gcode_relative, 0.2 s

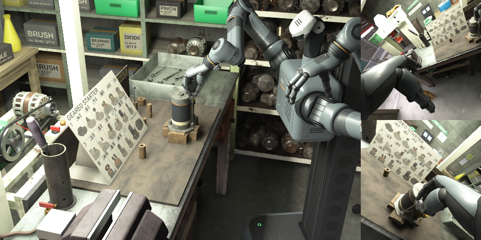R 491 -75 1025, 4 -1 -100, 94 -32 4, 5, tips 16 37 123, 25 58 124, 6 59 124, -13 42 57. L 207 422 1249, 0 1 -100, -100 0 0, 96, tips 17 13 122, 29 -106 123, 6 -107 125, -18 -107 121. Base. Camera 676 1584 1848, -7 -87 -49, -100 8 -1

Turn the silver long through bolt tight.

T1 G91 G1 X1.0 Y0.4 Z-0.9 A0.1 B-0.1 C-22.3 S0.0
